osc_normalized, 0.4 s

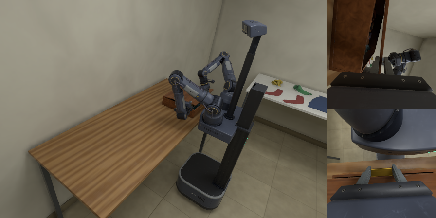R 232 -136 144, -43 0 -90, -1 100 0, 60. L 303 58 135, 18 -98 -4, 17 0 98, 13. Base. Camera -248 1440 1006, 42 -72 -55, -82 -56 11

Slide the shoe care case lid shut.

[0.001, 0.004, 0.004, 0.004, 0.003, -0.002, 0.00, 0.000, 0.000, 0.000, 0.000, 0.000, 0.000, 0.65, 0.000, 0.000, 0.000]
